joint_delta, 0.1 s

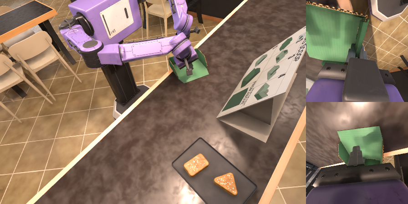R joints 94 18 84 67 -41 -80 -81, 590 21 61, -3 46 -89, -54 -76 -37, 0. L joints 140 -3 23 98 -3 -55 -73, 491 95 23, -4 2 -100, -87 49 4, 14. Torso joints 712. Base. Camera 948 -538 647, -49 38 -78, 74 65 -15

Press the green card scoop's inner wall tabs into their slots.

R558657476729361621600500 L461469514424518468518498
